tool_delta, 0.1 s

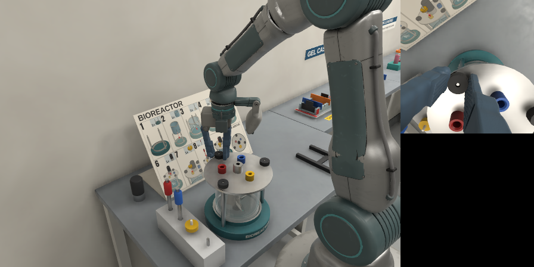R 48 513 771, 1 100 0, 99 -1 -17, 26. Base. Camera 698, -2 49 87, 100 4 0

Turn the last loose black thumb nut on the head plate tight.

R493498500501499556474 B500500500
